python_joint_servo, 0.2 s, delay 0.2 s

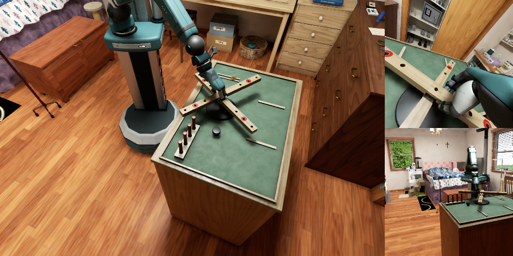R joints -46 42 89 13 17, 504 498 117, -11 13 -98, 84 55 -2, 24, tips 16 27 124, 25 65 125, 7 65 125. Torso joints 650. Base. Camera 1185 405 767, -61 -2 -79, -2 100 -1
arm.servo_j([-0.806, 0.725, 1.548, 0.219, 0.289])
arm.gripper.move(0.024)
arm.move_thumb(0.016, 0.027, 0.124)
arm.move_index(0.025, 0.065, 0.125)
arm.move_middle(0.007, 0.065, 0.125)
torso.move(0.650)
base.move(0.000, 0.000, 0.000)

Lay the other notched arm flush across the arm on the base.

arm.servo_j([-0.808, 0.745, 1.550, 0.198, 0.290])
arm.gripper.move(0.009)
arm.move_thumb(0.020, 0.060, 0.110)
arm.move_index(0.021, 0.048, 0.119)
arm.move_middle(0.006, 0.050, 0.118)
